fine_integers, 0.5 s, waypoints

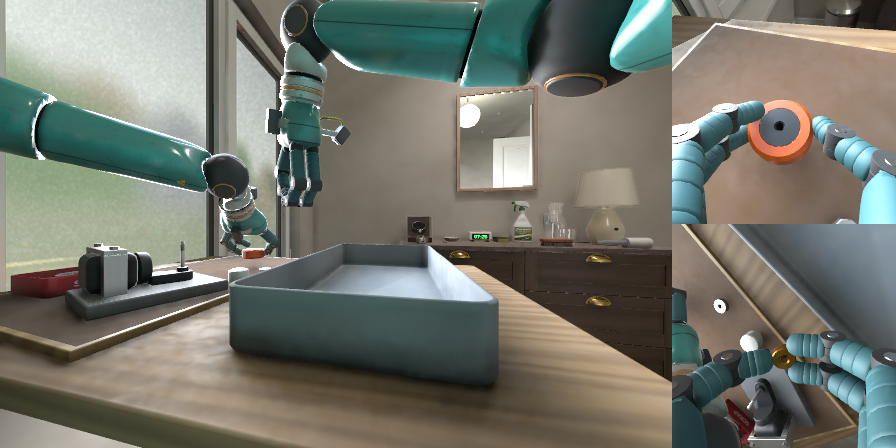R 561 139 143, 24 18 -95, -74 -60 -30, 9, tips 0 -16 129, 12 10 131, -12 10 130. L 747 288 55, 80 17 -58, 12 -98 -13, 41, tips 0 30 146, 12 -23 145, -12 -34 147. Base. Head 8 0. Camera 173 13 114, 99 14 0, 14 -99 0
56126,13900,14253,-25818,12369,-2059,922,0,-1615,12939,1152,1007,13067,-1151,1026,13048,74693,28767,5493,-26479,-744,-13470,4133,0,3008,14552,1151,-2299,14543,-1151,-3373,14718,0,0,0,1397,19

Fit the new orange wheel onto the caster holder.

57258,8578,14281,-25302,13589,-2324,635,0,-1521,12921,1152,907,13035,-1151,903,12996,77005,21738,5551,-26816,531,-13760,2918,0,2756,14525,1151,-2586,14578,-1152,-2559,14562,1,2,870,1399,25
